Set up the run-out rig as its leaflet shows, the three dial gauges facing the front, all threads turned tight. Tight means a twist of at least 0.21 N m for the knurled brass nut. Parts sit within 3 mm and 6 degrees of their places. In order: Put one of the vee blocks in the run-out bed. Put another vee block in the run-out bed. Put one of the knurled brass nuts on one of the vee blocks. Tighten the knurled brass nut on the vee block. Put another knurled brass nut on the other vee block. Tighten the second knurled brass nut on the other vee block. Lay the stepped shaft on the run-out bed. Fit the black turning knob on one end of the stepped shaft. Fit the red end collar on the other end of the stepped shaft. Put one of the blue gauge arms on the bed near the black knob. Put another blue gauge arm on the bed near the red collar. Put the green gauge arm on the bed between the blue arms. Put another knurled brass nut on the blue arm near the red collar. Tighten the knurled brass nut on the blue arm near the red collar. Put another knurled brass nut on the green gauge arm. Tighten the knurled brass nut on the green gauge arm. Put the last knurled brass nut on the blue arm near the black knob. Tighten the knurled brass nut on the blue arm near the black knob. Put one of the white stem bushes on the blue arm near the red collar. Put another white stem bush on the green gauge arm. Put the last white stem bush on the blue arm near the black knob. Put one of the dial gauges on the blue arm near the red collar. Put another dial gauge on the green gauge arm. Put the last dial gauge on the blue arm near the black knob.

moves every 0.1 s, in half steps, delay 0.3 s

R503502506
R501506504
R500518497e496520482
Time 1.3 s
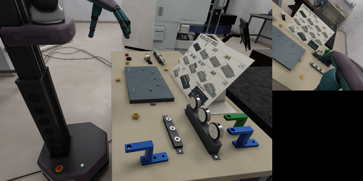C533 R478530385501600500598499518096t515488623i521606624m504606625r487607622l472604602e407424433

R503538494e496538484
R506556500e496554487
R503566503e496560484
R504566504e496560484
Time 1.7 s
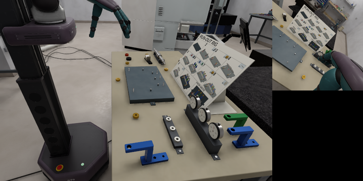C533 R478532386501600500598499518096t515488623i521606624m504606625r487607622l472604602e407427432

R507564507e496558484
R507558507e496558487
R504556507e494558489
R504556504e493558487
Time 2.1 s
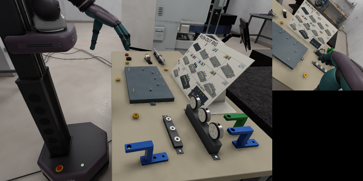C533 R477542384501600500598499518096t515488623i521606624m504606625r487607622l472604602e408434431

R503552503e493558490
R503540503e493550493
hold
hold
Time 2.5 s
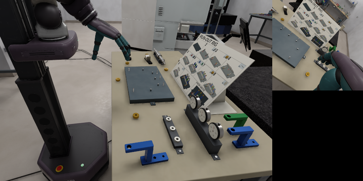C533 R478552385501600500598499518096t515488623i521606624m504606625r487607622l472604602e408446431

hold
hold
hold
hold
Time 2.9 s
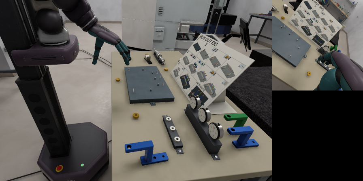C533 R477554385501600500598499518096t515488623i521606624m504606625r487607622l472604602e407449432

Rr500497501
Ri501500500m501500500r500476499l501488505
Ri502500500m502500500r501442481l505457504
Rr502440455l507437481
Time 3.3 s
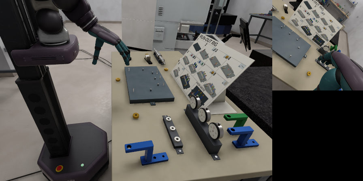C533 R477554385501600500598499518096t515488623i521606624m504606625r487607622l472604602e407449432

Ri502500500r502462451l505450456
Rr501489467l503477458
Rr501499488
Rr501500498l500501491
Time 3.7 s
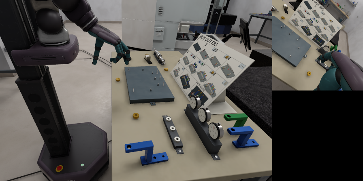C533 R477554385501600500598499518096t515488623i523605624m506606625r489541582l478541586e407449432

R506496506t500508501i500489501m500492500r500500495l500501495
R508478517500496500500t500512501i500485501m500488500
R515468538500488500500t500513501i500487500m500488500
R527484572499478501500t500512500i500489500m500488500r500500499
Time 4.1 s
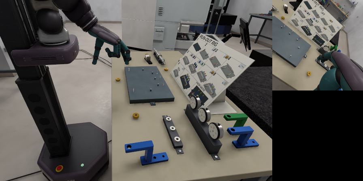C533 R477554385501600500598499518096t515488623i524605624m506606625r490540570l478538562e407449432

R538510601499468501500t500512500i500495500m500488500
R543530620499464501500t500506500i500495500m501490500
R543538623500462500500t500505500i500496500m501495500
R543540623501462501500t500507500i500496500m500498500
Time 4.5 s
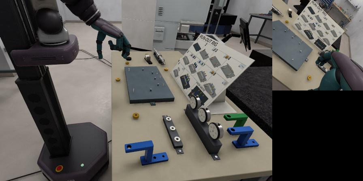C533 R480551392501600500597499525070t515504624i524587625m506590625r490540566l478539559e407448436

R543540623501462501500t500501500i500499500
R543538623501460501500t500509500i500495500m500494499r500500499
R542538625500460500500t500499500i499500500m500499500r500501500
R542538625500462500500i500501500
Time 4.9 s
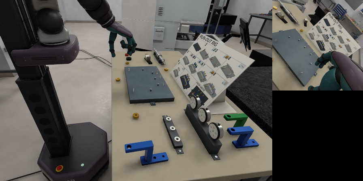C533 R487556413500600500589500546056t515512624i524582625m506583625r490540566l478539559e409448436

R543540626500462500500t500496500i500502500
R545540625500462500500
R543538623500462500500
R543538623500462500500
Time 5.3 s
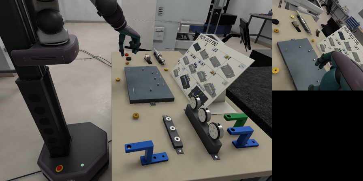C533 R494563436500600500574500567055t515512624i524582625m506582625r490541566l478539559e418451430

R543538623500462500500
R543538623500462500500
R545538625500462500500
R543536623500462500500
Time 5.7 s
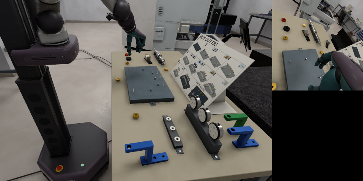C533 R500568454500600500559500581055t515512624i524582625m506582625r490541566l478539559e428454428

R545538625500460500500
R543538623500460500500
R543538623500462500500
R543536623501462499500
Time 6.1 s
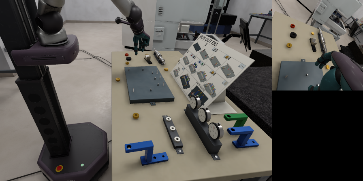C533 R508575477500600499537501593055t515512624i524582625m506582625r490541566l478539559e447463430

R543536626503462500500
R545538625503462500500
R545538625500462500500
R543538623500462500500
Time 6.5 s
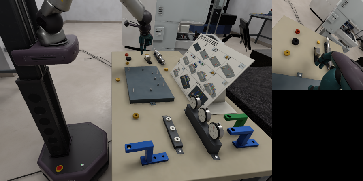C533 R514580495500600499517501598055t515512624i524582625m506582625r490541566l478539559e459470437

R542538625500462500500
R543538626500462500500
R542540619500464500500
R535546592501472499500
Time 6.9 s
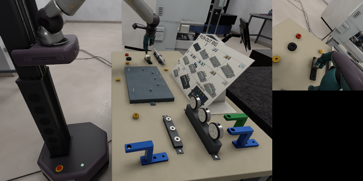C533 R521587518500600500492500600055t515512624i524582625m506582625r490541566l478539559e475486452

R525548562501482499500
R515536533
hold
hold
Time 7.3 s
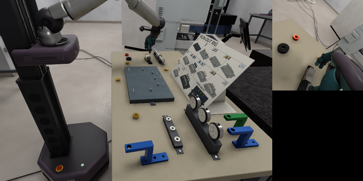C533 R526593534499600499475500597055t515512624i524582625m506582625r490541566l478539559e481498464

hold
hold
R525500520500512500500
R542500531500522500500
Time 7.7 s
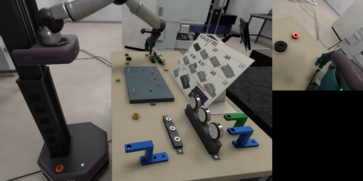C533 R527596537500600500473500596055t515512624i524582625m506582625r490541566l478539559e482504467

R542500531500522500500
hold
hold
hold
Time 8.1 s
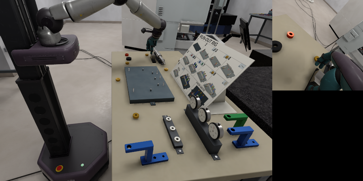C533 R530595539500600500480500598055t515512624i524582625m506582625r490541566l478539559e482504468

hold
R523512517500508500500
R537522528501514501500
R538540530501516501500
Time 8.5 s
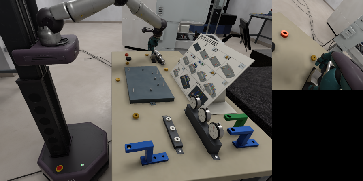C533 R532595540500600500483500599055t515512624i524582625m506582625r490541566l478539559e482505470

R527550521
R516554510
R510548507
R507532504
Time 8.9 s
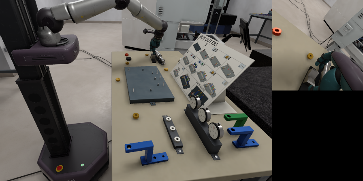C533 R536600544500600500491500600055t515512624i524582625m506582625r490541566l478539559e483511473

hold
hold
hold
Rt501508500i497493500m498493500
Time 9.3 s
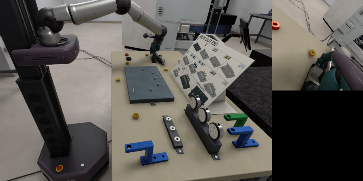C533 R537606544500600500491500600055t515512624i524582625m506582625r490541566l478539559e484515474

Rt502517500i498488500m498487500
Ri498488500m498487500
Rt502513499i500489500m499488499
Rt503522497i500488500m499486498
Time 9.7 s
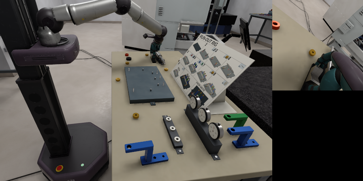C533 R537606544500600501491499600048t516515625i522579626m505578625r490541566l478539559e484515474

Rt504531494i500487499
Rt504537491i499487498m500487497
Rt504537491
Rt503538491
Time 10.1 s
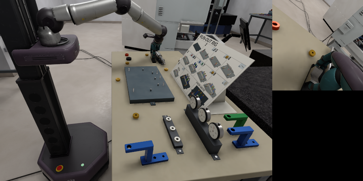C533 R537605544500600501491499600041t516518626i522574627m503573627r490541566l478539559e484515474

Rt503538490
hold
hold
hold
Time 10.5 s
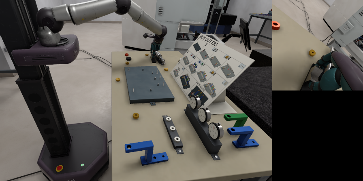C533 R537605544500600501491499600040t516520627i521575627m503575628r490541566l478539559e484515474

R506488503500502500500
R503464500500506500500
R497440489500520500500
R490426473500532500500
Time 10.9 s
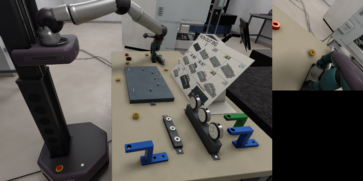C533 R537605544500600500491500600040t516521627i521576627m503576628r490541566l478539559e484515474

R482438453500542500500
R476460439500546500500
R471480431500548500500
R468490425499548501500
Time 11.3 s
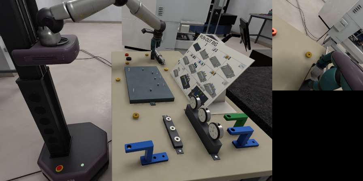C533 R535596541500600500503500600040t518522627i521577627m503576628r490541566l478539559e482505471

R466492423497548500500
R466492423497546500500
R466492426499546499500
R466492426500546500500
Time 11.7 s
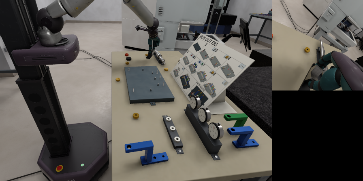C533 R529592527501600500534500594040t518522627i521577627m503576628r490541566l478539559e474486460

R466492426500548500500
R466492426499548501500
R466492426499548501500
R468494425499546501500
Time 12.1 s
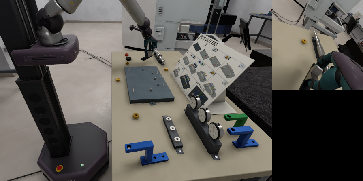C533 R523590513501600500558499581040t518522627i521577627m503576628r490541566l478539559e467476455

R468494425499546501500
R468492428497546500500
R468492428497548500500e438456452
R468492428497548500500e439458450
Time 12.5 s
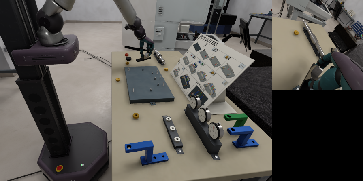C533 R517589502501600499576500565040t518522627i521577627m503576628r490541566l478539559e461470453

R466492426499548501500e439462453
R469494429500546500500e441464460
R475510443500536500500e463480460
R485526462499526501500e485496456
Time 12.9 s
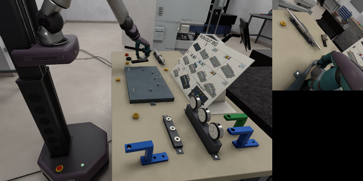C533 R511588489501600498591500541040t519522627i521577627m503576628r490541566l478539559e454464450

R493526482499514501500e495502460
Re486496466
hold
R504500504
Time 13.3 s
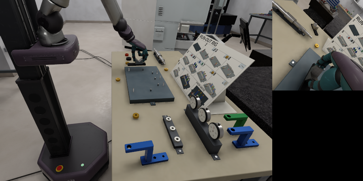C533 R506591478501600498598500521040t519522627i521578627m503576628r490541566l478539559e453463446

hold
hold
R506504506500498503500
R504508504
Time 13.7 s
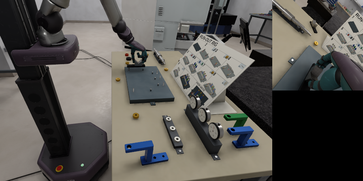C533 R506591478501600498598500520040t519522627i521578627m503576628r490541566l478539559e453464446

R504512504500498503500
R504514504501498501500
R504514504
R504514504
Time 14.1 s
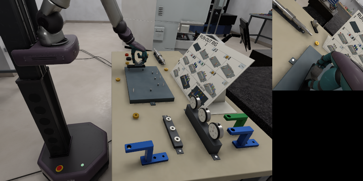C533 R506592478500600498598501521040t519522627i521578627m503576628r490541566l478539559e454464446

R504516504
R503498506 B500500500
hold
hold
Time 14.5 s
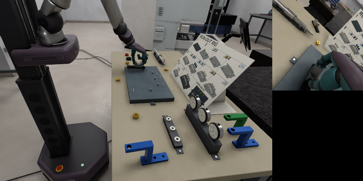C533 R506594478499600498598501522040t519523627i521579628m502577628r490541566l478539559e456466445

R503500503
hold
hold
R501492496501500496500
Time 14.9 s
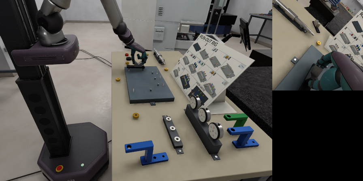C533 R505594479499600498598501522040t519523627i521579628m502577628r490541566l478539559e455465445

R500484492506500492500
R500484492
R503488497
hold
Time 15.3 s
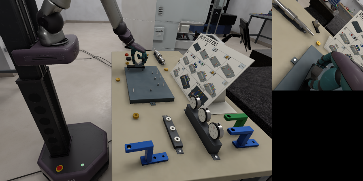C533 R505593478500600499598500522040t519523627i521579628m502577628r490541566l478539559e455465445

hold
hold
hold
hold
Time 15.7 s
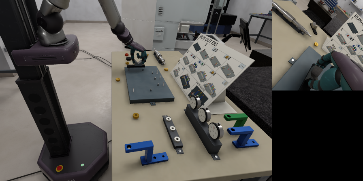C533 R505592477503600501597496522040t519523627i521579628m502577628r490541566l478539559e454465440

R507502504
hold
R507502504
hold
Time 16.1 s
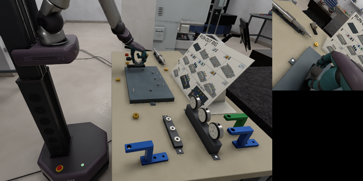C533 R505592477503600501597497522040t519523627i521579628m502577628r490541566l478539559e454465440

hold
R504500504
R503504503499500499500
R501510504
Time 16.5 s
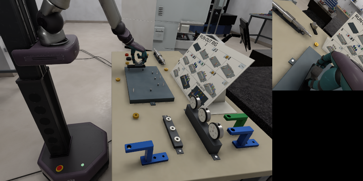C533 R506592477503600501597497522040t519523627i521579628m502577628r490541566l478539559e454465440

R501514504
R501514504499500501500
R503514503
R501516504
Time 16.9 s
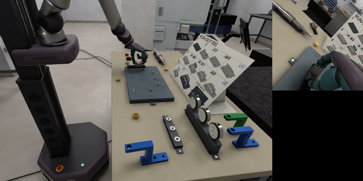C533 R506593477504600500597496522040t519523627i521579628m502577628r490541566l478539559e455466440

R501520504
R506496503 B500500500
R507486501
hold
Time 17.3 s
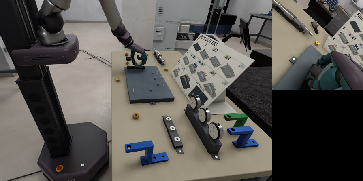C533 R505596477503600500597497522040t519523627i521579628m502577629r490541566l478539559e457468440

hold
hold
hold
R504500501500502500500
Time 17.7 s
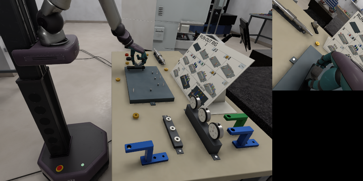C533 R505594477503600500597497523040t519523627i521578627m502577628r490541566l478539559e456467440

R503504500
R503510500503504500500
R504514501
R504516501
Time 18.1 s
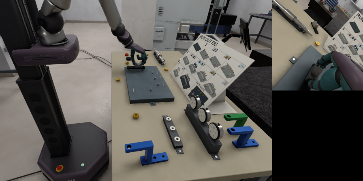C533 R505594477503600500597497522040t519523627i521578627m502577628r490541566l478539559e456467440

R503514503
R503516503
R504520504499500501500
R504498504500500500500 B500500500
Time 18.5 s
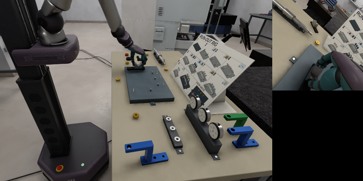C533 R505596477504600501598496521040t519523627i521578627m502576628r490541566l478539559e458469438

hold
hold
hold
hold
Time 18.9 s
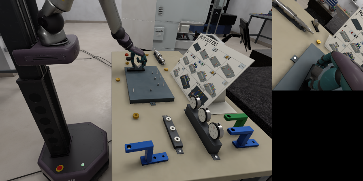C533 R505597477504600501598496521040t519523627i521578627m502576628r490541566l478539559e458469438

hold
R504500504501500501500
R506504503503502503500
R506510503503502506500
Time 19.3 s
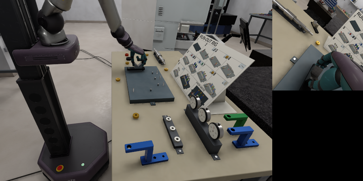C533 R505596477504600501598496521040t518523627i521578627m502576628r490541566l478539559e458469439

R506514503
R504516504
R503512503
R503508503
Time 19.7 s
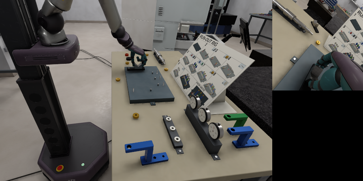C533 R505597477502600502598497521040t518523627i521578627m502576628r490541566l478539559e458469438

hold
hold
hold
R504504504t498504499i500490499m501491498
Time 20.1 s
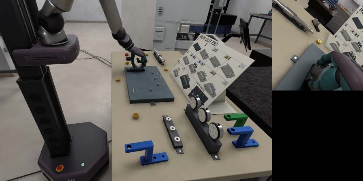C533 R505599477502600502598498521040t518523627i521578627m502576628r490541566l478539559e460471438

R504496504t500501500i500499500m500499500
R503460506t500499500i500502500m500502500
R501424504t500498500i499505500m499505500
R501424504t500491498i500508499m500509499
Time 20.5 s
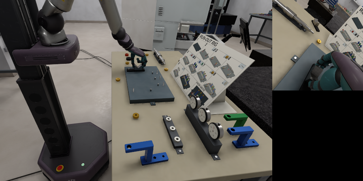C533 R506599477502600502598498521041t518521627i521577627m503576628r490541566l478539559e460471438

Rt498486497i501510498m502512498
R504490504501500501500t498491498i502503499m503505498
Rt498497499i502498499m503498498
Rt499502500m502495499
